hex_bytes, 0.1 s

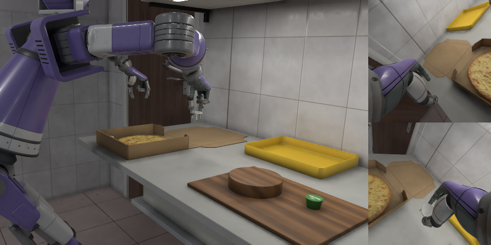R 51 209 1205, 0 100 0, 55 0 83, 23, tips 14 19 124, 15 73 125, 6 43 70, -10 41 63. L -199 209 1544, 0 100 0, -96 0 -28, 29, tips 15 -17 124, 15 -77 126, 6 -44 74, -10 -40 66. Base. Camera 381, 1 21 98, 100 -3 0

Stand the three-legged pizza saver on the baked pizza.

800800800800800800E87800800800800800800800800800800800800800800800800800800B3F8008008008008008008008008008008008007FA813805
